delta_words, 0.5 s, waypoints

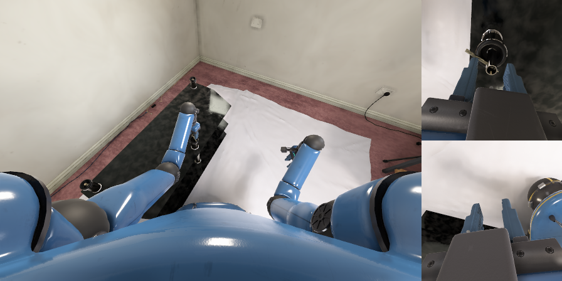R 450 755 312, 0 100 0, 0 0 -100, 32. L -112 734 489, 0 100 0, -86 0 52, 42. Base. Head 0 58. Camera 1318, 0 85 52, 100 0 0

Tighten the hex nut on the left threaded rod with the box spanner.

L right 0 close 29 B500500500 E500500
